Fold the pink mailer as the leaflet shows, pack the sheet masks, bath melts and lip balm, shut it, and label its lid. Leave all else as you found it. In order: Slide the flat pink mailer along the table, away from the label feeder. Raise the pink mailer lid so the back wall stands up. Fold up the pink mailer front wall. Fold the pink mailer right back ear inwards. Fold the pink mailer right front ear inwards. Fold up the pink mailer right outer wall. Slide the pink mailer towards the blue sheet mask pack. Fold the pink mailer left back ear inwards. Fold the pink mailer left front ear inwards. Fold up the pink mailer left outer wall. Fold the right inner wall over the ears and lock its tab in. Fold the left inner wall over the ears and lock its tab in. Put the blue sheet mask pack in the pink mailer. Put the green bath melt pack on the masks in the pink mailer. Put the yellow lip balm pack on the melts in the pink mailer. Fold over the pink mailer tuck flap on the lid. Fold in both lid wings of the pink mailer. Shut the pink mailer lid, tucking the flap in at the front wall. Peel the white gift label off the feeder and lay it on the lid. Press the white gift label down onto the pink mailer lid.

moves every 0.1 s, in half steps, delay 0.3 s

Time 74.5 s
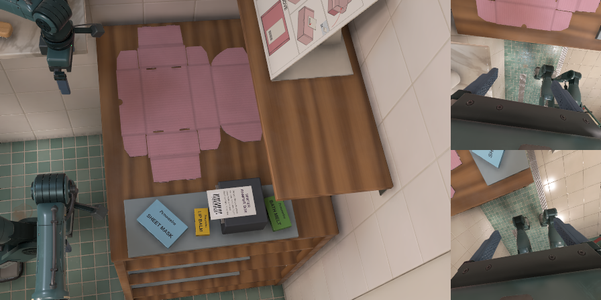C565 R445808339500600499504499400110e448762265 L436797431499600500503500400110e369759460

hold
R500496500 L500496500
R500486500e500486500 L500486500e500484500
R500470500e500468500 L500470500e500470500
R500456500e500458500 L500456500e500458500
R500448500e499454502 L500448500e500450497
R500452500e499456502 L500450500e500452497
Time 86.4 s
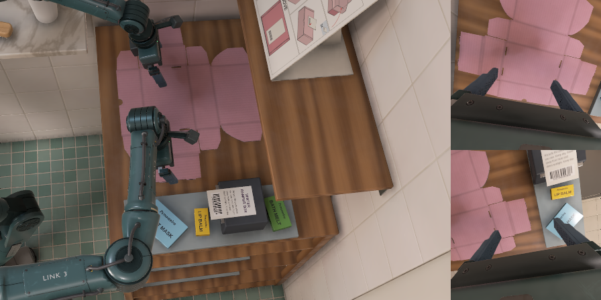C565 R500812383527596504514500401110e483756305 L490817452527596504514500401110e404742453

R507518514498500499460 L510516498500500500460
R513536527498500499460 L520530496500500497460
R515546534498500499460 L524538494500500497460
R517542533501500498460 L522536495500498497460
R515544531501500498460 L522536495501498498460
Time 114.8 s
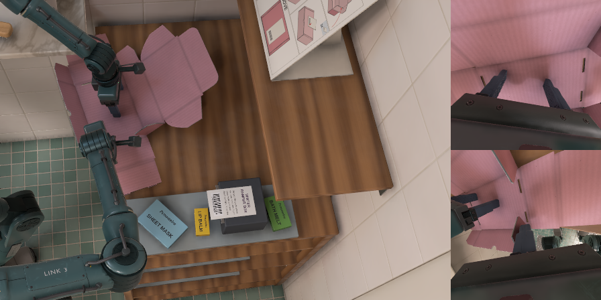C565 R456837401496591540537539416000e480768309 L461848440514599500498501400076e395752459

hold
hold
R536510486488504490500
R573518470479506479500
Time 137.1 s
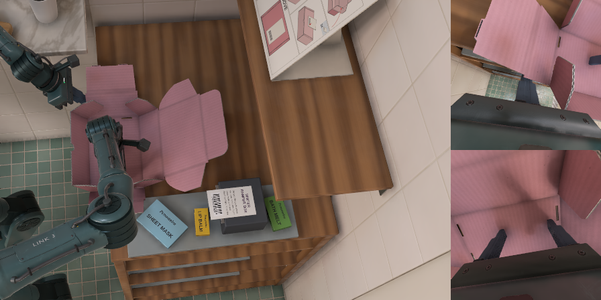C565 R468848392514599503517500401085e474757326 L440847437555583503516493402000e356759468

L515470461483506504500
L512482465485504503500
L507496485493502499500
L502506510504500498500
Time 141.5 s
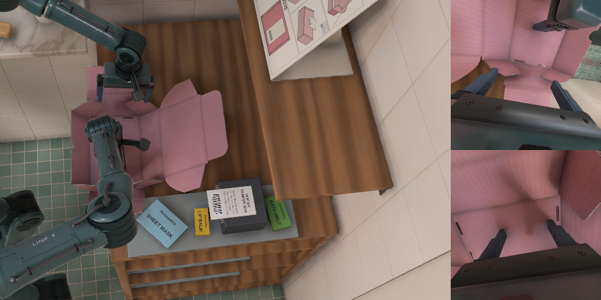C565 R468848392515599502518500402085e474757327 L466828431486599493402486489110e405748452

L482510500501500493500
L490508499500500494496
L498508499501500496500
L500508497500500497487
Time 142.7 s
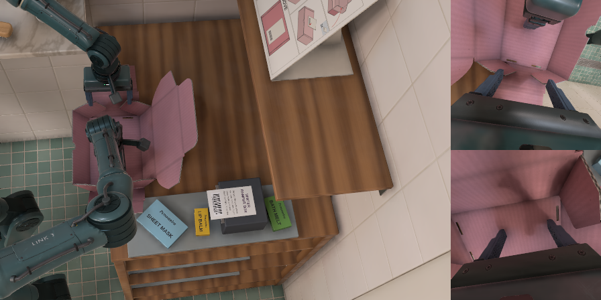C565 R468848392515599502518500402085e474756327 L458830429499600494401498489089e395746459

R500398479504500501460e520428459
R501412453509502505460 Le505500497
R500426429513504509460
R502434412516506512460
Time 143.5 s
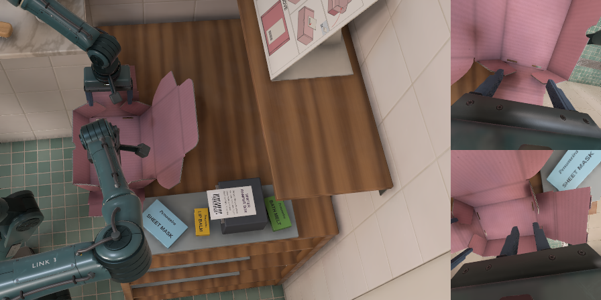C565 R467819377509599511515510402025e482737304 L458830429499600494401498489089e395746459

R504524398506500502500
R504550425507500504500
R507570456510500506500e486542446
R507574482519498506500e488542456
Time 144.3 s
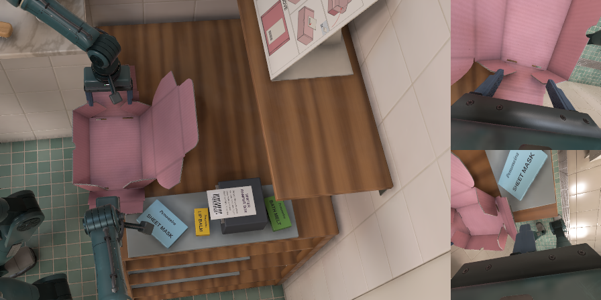C565 R468825345502596527512527404000e480744260 L458830429499600494401498489088e395746459

R498486514 L501510490499500502483
R498486514 L502512491
R498486514 L504512493500500500485
R498486514 L502512494
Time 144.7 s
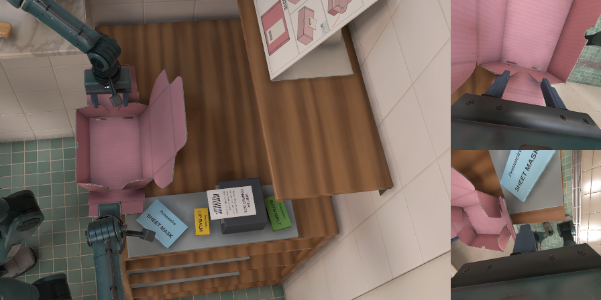C565 R468829347501593538512537408000e479747258 L459831428499600495401498489064e396747459

R500488513 L501512498500500500485
R500488513 L500516500
R498488514 L502516501500500500484
R497488516 L500518503
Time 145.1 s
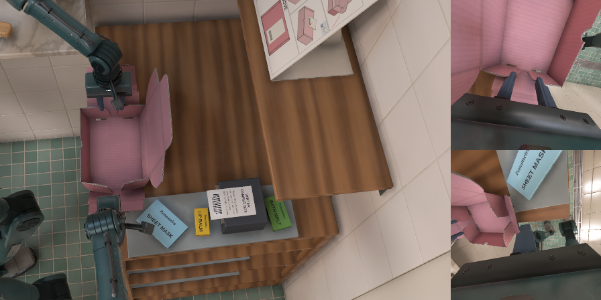C565 R468826350501593538512537408000e480746261 L459832427499600494401498489040e397747458

R498490517 L499518504501500498493
R500490516 L499520504
R500490516 L497520503
R498492517 L495520503
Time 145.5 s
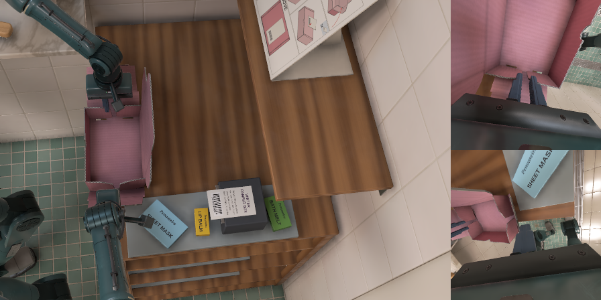C565 R468823353501593538512537408000e481745263 L459834427499600494401499489015e397749458

R498492517 L495522503
hold
hold
R502502501 L494520500
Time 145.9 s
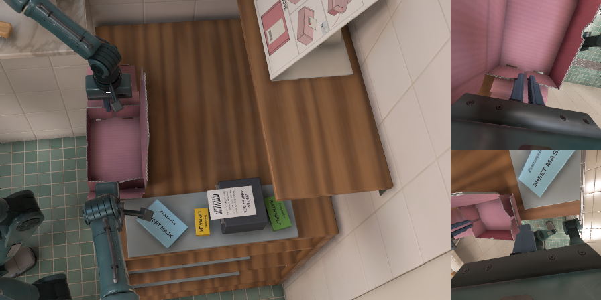C565 R467821356501593538512537408000e482744266 L459835427501600495401500489010e397749458

hold
hold
hold
R503498505500500497514 L493522502
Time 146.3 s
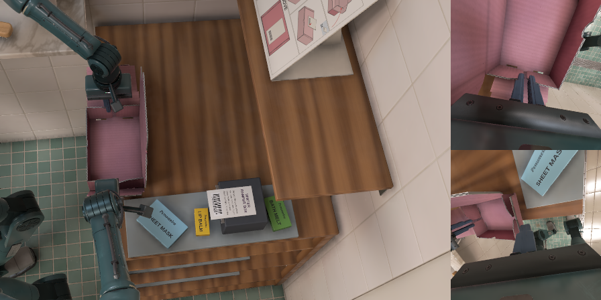C565 R467820357501593538512537408000e482744267 L459835427501600495401500489009e397749458

R505496510499502492527
R507496514499502489500
R507498514499502489533
R505498512498502490500e503490527
R505498512498504490528
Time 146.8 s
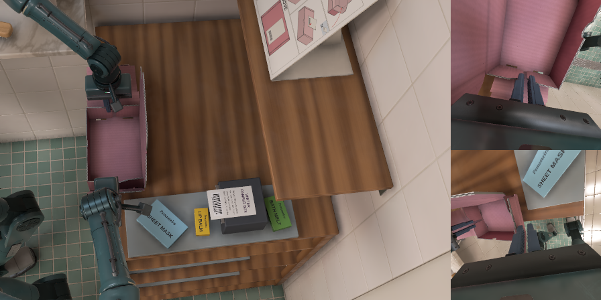C565 R468820358505593537513537408013e482743269 L459835427501600495401501489009e397749458

R505498515499504489500
R505498515499502492524
R504502517500500494500
R503504518500500494519
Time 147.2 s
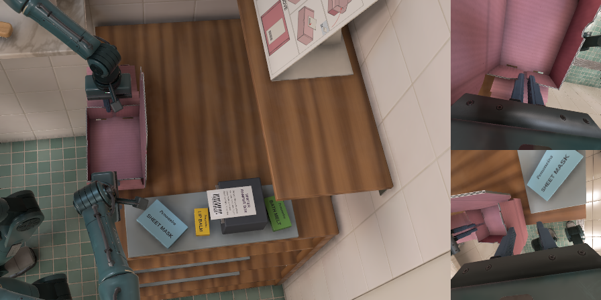C565 R469819360513592536513535407049e483742273 L459835427501600495401501489009e397749458

R502508523500502494500
R504510530501502493511
R508522543500502487500
R513534556500504482500
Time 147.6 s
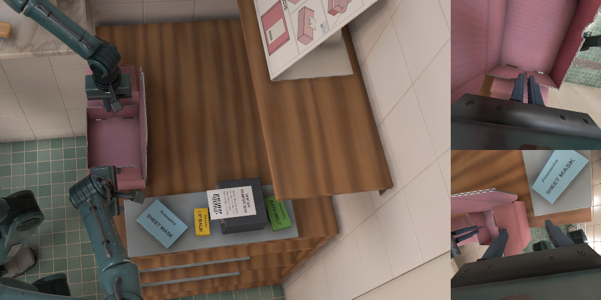C565 R469819363517592536515534407077e484742278 L459835427501600495401501489009e397749458

R515546560501504480500
R515552553500504479491e495536577 Le501512498
R515554541492506475500e488530585 Le506502500
R515552529485508474482
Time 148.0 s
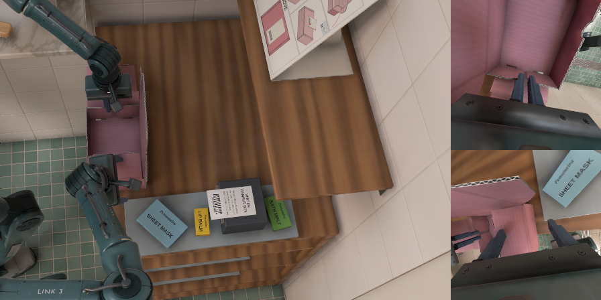C565 R471825373528589536516532407087e485746289 L459835427501600495401501489009e397749458

R514544515481510476500
R513534503477510478482
R511524493474510481500
R510522488472510484481
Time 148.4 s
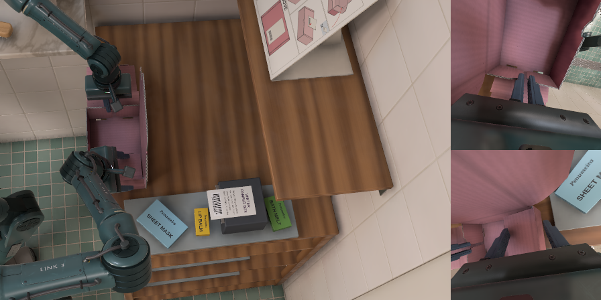C565 R474835381545585529517523404066e483753306 L459835427501600495401501489009e397748458

R507520482472508487500e479508546
R504516480476508488480e482508537
R500518484488504492500e490510518
R497518492498498499469e497508503
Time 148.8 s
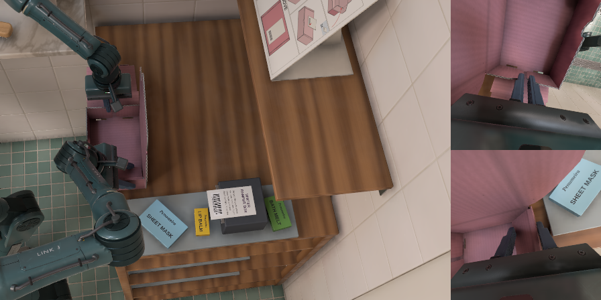C565 R476840380558581509512503401040e478757318 L459835427501600495401501489009e397748458

R495518493502498501500
R497518492502500504500
R497518492499502504500
R497518492499502504500
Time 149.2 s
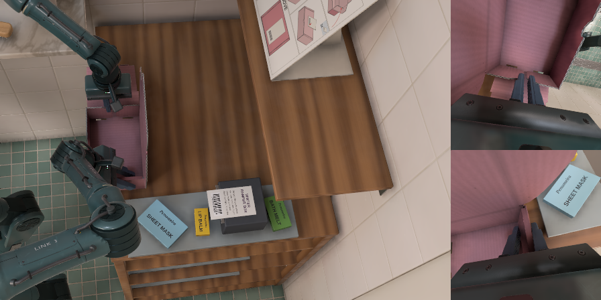C565 R476841378563578506512498401022e476758323 L459835427501600495401501489009e397748458

hold
R497518495496500505500
hold
L494524500
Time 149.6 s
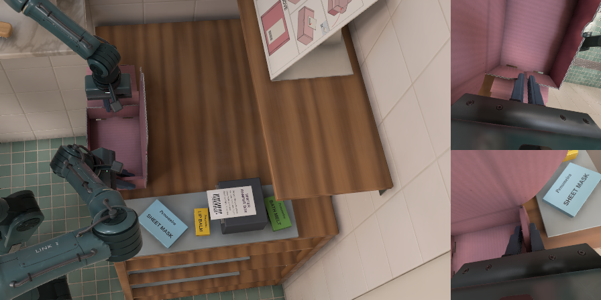C565 R476841377563577509511502401016e477758321 L459835427501600495401501489009e397748458

hold
hold
R496524502496500505500
R497532500492500503500
R497540500487500502500
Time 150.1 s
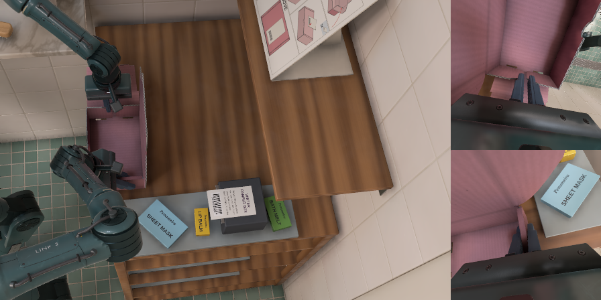C565 R476841376563578507511500401009e477758321 L459835427501600495401501489009e397748458

R497544497486502501509 L494522500497500503500
R498538499487502502500
R498530499489502501510
R500526500494502498505
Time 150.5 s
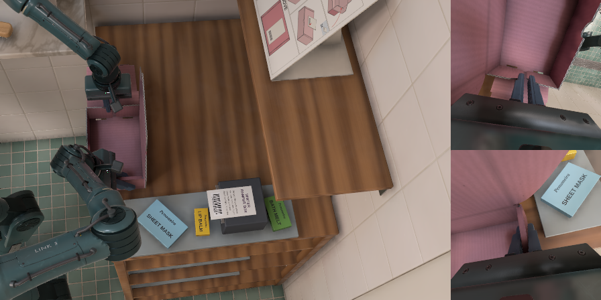C565 R476843376563578505512497401010e476759322 L459835427502600495401501489009e397748458

R502524501
hold
hold
hold
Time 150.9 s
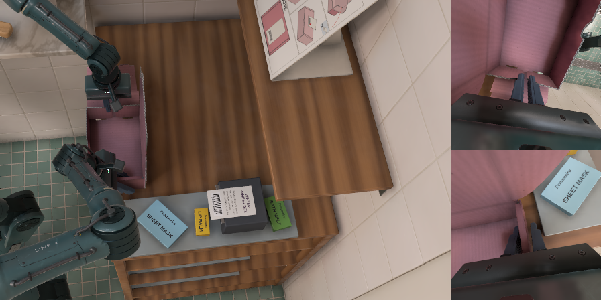C565 R475845376560580502513493401017e476760322 L459835427502600495401501489009e397748458

R503506505508504494500 L496488507497490500497
R507494511515502495493 L497458513495478496500
R523490528512498492500e499492504 L506442524492462488497
R537496543505494494500e493490518 L508450531490448481500
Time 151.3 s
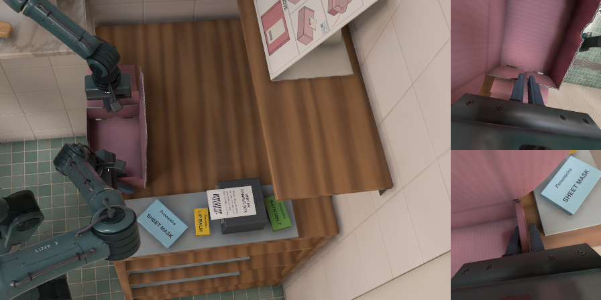C565 R475845376559581502513493401017e476760322 L459835427502600495401501488008e397748458

R528504535503496497496e493500515 L510464535487440478500
R512512513 L511466536487438478500
L513464534487440478500
R501510498500500497500 L511466533487440478500
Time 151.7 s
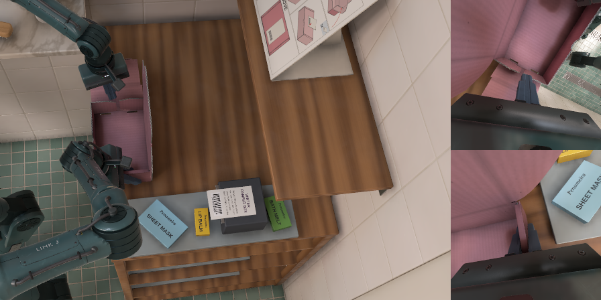C565 R479844381560579509514500401010e476758322 L460826431512599491407508463000e388745462

L510468535487440478500e454492511
L510470532489444480500e462488507
L509482521492464488500e478498505
L503496508e493504502
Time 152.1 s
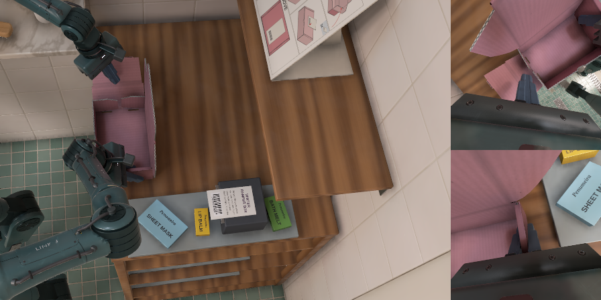C565 R481845383560579509515500401009e476759322 L462817439534594492440516422000e376744466

L500502503500498500500e500502500
L500502500e500500500
Le500500500
hold
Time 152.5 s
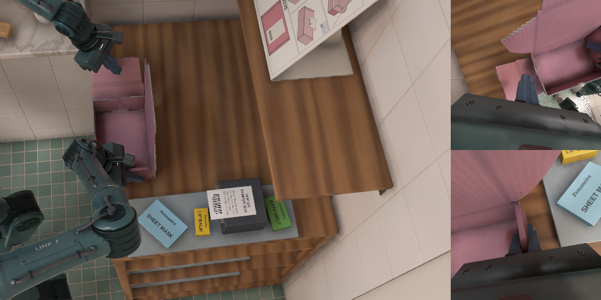C565 R481845383560579509515500401009e476759322 L463814443543590497459516410000e371743467

hold
L492508528487480515500
L486512554475460529500
L484512565473454535500
L484512565472454536500
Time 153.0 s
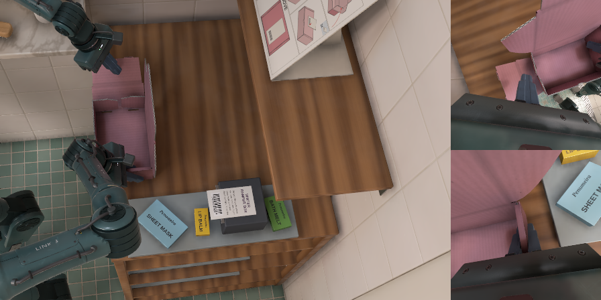C565 R481845383560579509515500401009e476759322 L463814443543590497459516410000e371743467

L483516562472454536500
L485522558471456533500
L492544543478472523500e538522490
L498564530482488511500e538534490
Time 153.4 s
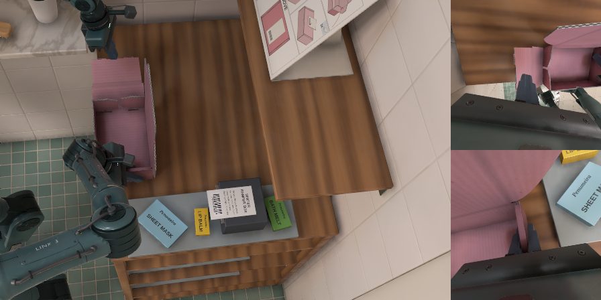C565 R481845383560579509515500401009e476759322 L459816457520597488494489401000e375744467

L502572513479498503500e530542489
L504560498476500498500e521550491
L507516480481500497500e508522497
L508472462491500498510
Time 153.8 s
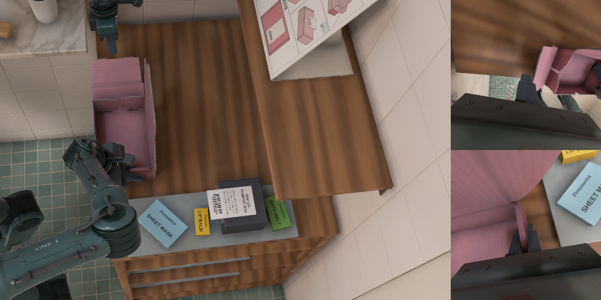C565 R481845383560579509515500401009e476759322 L457827465508596474514473405000e382749465

L511452454500500494509
L508456454501498493520
L507466458502498491500
L509476465503498490520
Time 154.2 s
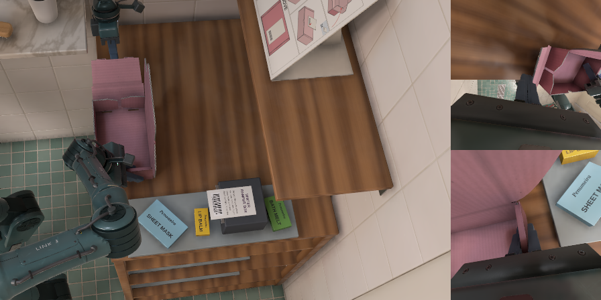C565 R481845383560579509515500401009e476759322 L459827460510592463513462408004e384753464

L511486475503498490500
L512492484505498491518
L513496488504498493500
L512496489504498493517
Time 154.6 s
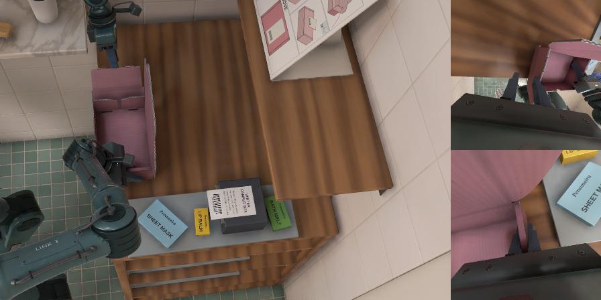C565 R481845383560579509515500401009e476759322 L460821451517592466511463408033e379749466

L509498487502498494500
L507502485502498494518
L509506484501500496500
L507506482501500496517
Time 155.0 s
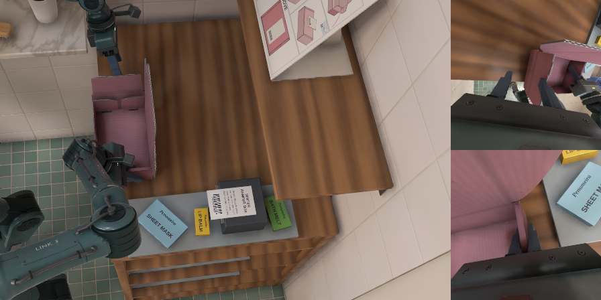C565 R481845383560579509515500401009e476759322 L463819449523592469511466407059e378748466

L512510474501498493500e504498498
L516518466502498489506e503500500
L521530457503498484500e507506498
L526542454504496483500
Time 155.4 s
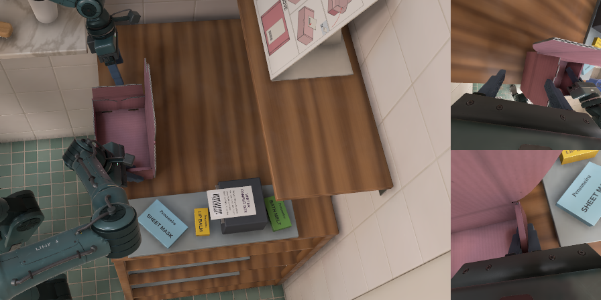C565 R481845383560579509515500401009e476759322 L464820445527592470510466406085e377749466

L528552453506494481500
L527552460507494480488
L522550474516494482500
L518546489523492483480
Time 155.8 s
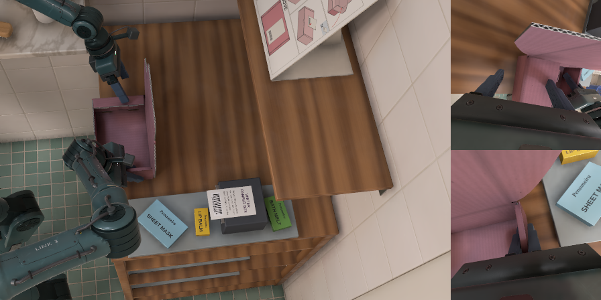C565 R481845383560579509515500401009e476759322 L469827436538588473508468406087e379750466

L514538496527490484500
L510530503527490487482
L508522512529490488500
L506518521531490492482
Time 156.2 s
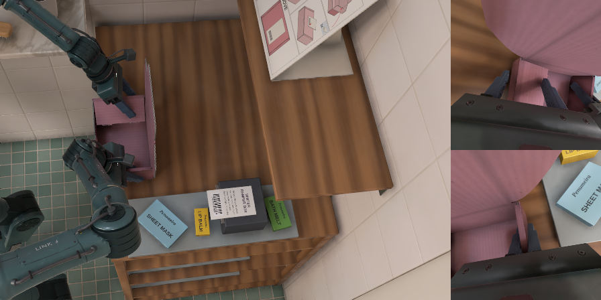C565 R481845383560579509515500401009e476759322 L473837430551585486509478403063e384752464

L503516524529490494500
L500514524524492494460
L497516519512498495500
L494516513504502498500
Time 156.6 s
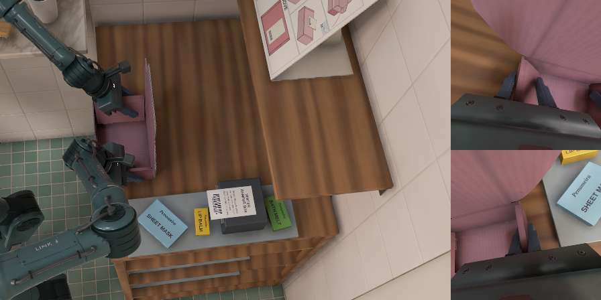C565 R481845383560579509515500401009e476759322 L474841432558581506514498401037e386758463

L494518516499500502500
L494518516497498503500
L494518516499496504500
L494518513500496503500
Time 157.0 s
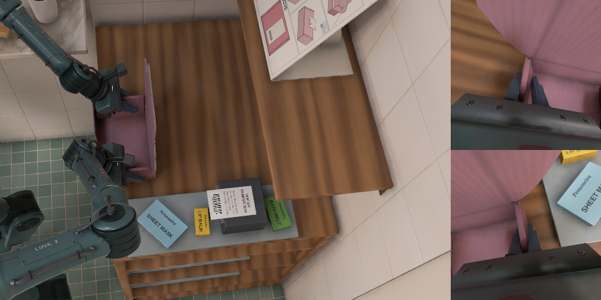C565 R481845383560579509515500401009e476759322 L474842433562578510513502401020e385761463

L495518512502498504500
hold
hold
hold
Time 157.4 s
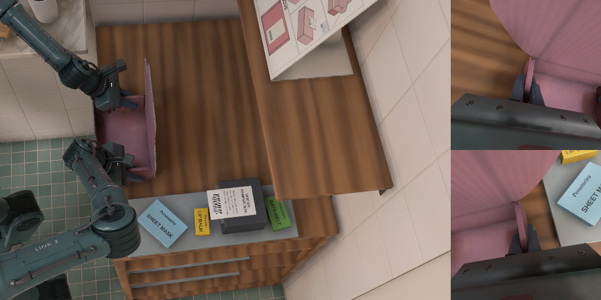C565 R481845383560579509515500401009e476759322 L473842435562578507514498401009e383761463

L495526506503498505500e512502495
L496534507509498505500
L495542509510498506500
L495548509513498506508
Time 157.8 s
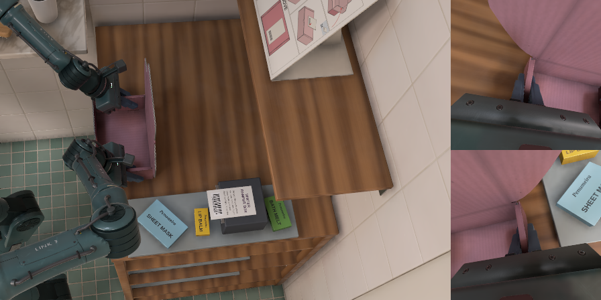C565 R481845383560579509515500401009e476759322 L473842435562578509514500401009e383761463

L495546509
L492538509509496508510
L493534508508496507507
hold
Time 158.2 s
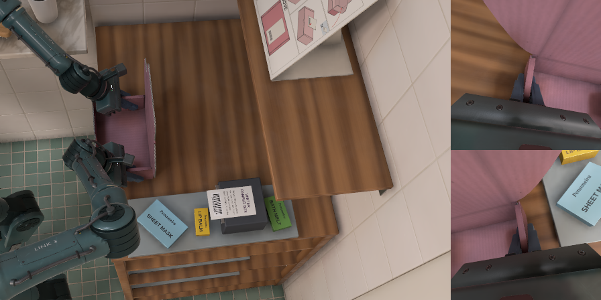C565 R481845383560579509515500401009e476759323 L474844435562577512513505401010e385762462

hold
hold
hold
hold
